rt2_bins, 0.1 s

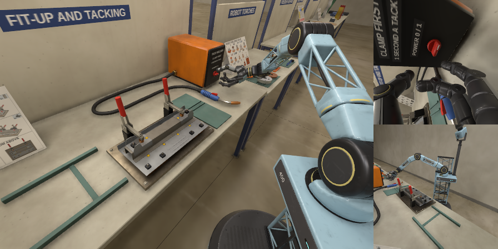R 309 -906 912, 90 -21 -39, -41 -7 -91, 15, tips 0 -64 176, 30 21 178, 0 -26 139, -30 21 178. Base. Camera 472 284 1433, 4 -77 -64, -99 -10 5

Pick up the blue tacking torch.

0 131 134 129 127 145 149 229 128 128 128 128 128 128 128 129 127 128 128 128 128 128 128
